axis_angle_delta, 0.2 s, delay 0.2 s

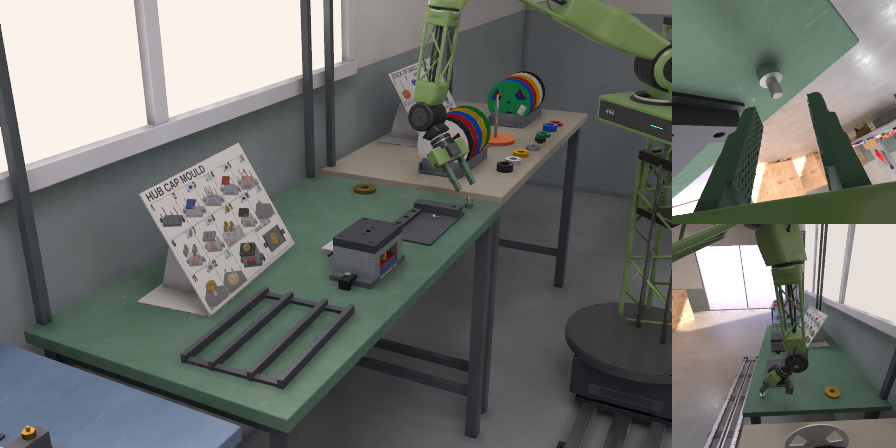R 688 -42 60, -27 56 -78, -96 -16 22, 40. Base. Camera 1749 1817 788, -31 -88 -37, -94 34 -2

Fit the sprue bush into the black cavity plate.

position: 0.0 0.4 -2.0; rotation: 0.91 -0.42 -0.02 21.8
base: 0.0 0.0 0.0
